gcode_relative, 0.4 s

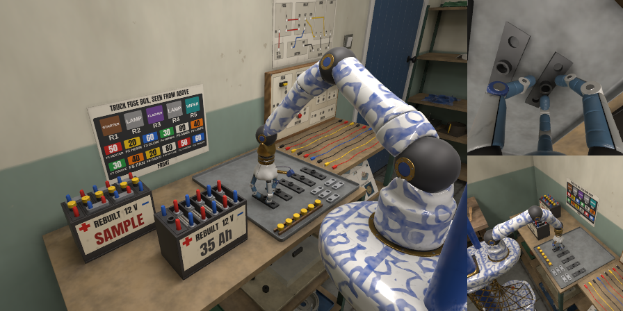R 553 -44 26, 0 0 -100, -1 100 0, 37, tips 0 -27 147, 24 13 146, -23 13 146. Base. Camera -104 615 666, 71 -55 -45, -63 -77 -4

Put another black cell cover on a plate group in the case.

G91 G1 X0.0 Y0.0 Z0.0 A0.0 B0.0 C0.0 S11.8
M100 (thumb) 0.0 15.7 -0.6
M100 (index) -9.8 -5.5 -0.6
M100 (middle) 11.5 -6.5 -0.3
